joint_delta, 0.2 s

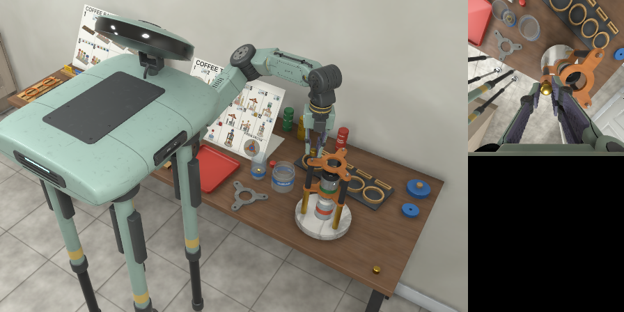R joints 5 115 66 101 -121 -106 33, 414 -382 313, 0 0 -100, 50 -87 0, 20. Torso joints 606. Base. Camera -649 -772 1253, 63 40 -66, 55 -84 2

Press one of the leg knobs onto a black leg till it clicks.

R498497501504503502500489 B500500500
